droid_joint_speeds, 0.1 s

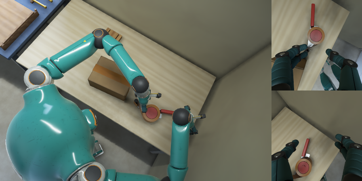R joints 83 62 -41 103 -123 102 -19, 599 -268 1022, 48 -20 -85, -38 -92 0, 101, tips 0 -59 146, 12 58 147, -12 59 147. L joints 108 36 -67 101 -94 83 -40, 456 -73 987, 17 -23 -96, -64 -77 7, 50, tips 0 34 146, 12 -33 146, -12 -33 146. Torso joints 439. Base. Camera 185 -198 1991, 24 20 -95, 85 -52 11

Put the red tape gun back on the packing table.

done
